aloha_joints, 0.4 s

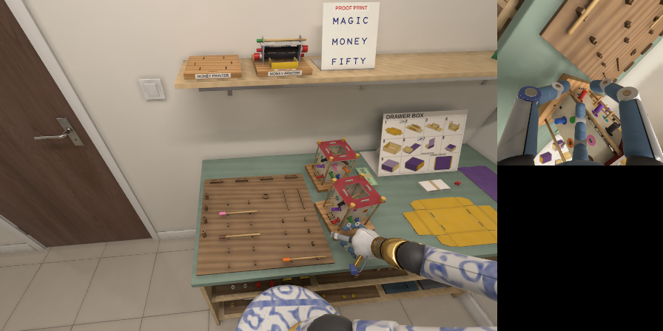R joints 105 46 55 138 46 9 -130, 385 -186 877, 63 27 -73, 68 27 68, 39, tips 0 -26 147, 22 13 147, -26 16 147. Torso joints 533. Base. Head -2 43. Camera 22 148 1563, 73 -2 -68, -3 -100 0
[1.841, 0.808, 0.957, 2.411, 0.803, 0.165, -2.266, 0.27, 0.000, -0.026, 0.147, 0.022, 0.013, 0.147, -0.026, 0.016, 0.147, 0.533, 0.000, 0.000, 0.000, -0.029, 0.753]

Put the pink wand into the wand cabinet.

[1.367, 0.652, 0.681, 2.345, 0.864, 0.453, -1.760, 0.26, 0.000, -0.026, 0.147, 0.023, 0.013, 0.147, -0.023, 0.014, 0.146, 0.533, 0.000, 0.000, 0.000, -0.030, 0.753]
